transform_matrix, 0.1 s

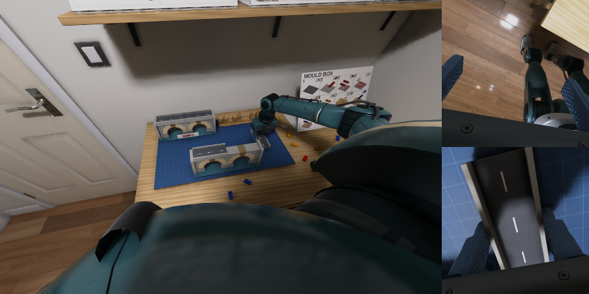R 479 -450 855, 0 0 -100, -24 -97 0, 55. L 300 301 1193, 0 0 -100, 0 -100 0, 110. Base. Head -26 50. Camera 98 -34 1409, 57 -28 -77, -44 -90 0
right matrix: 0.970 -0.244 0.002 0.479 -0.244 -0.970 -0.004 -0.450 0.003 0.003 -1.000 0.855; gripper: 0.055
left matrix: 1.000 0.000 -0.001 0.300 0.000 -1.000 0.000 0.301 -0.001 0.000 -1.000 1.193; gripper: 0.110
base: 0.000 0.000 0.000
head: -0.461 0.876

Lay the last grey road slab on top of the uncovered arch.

right matrix: 0.991 -0.137 0.003 0.477 -0.137 -0.991 -0.003 -0.446 0.004 0.003 -1.000 0.893; gripper: 0.047
left matrix: 1.000 0.000 0.000 0.300 0.000 -1.000 0.000 0.301 0.000 0.000 -1.000 1.193
head: -0.460 0.874
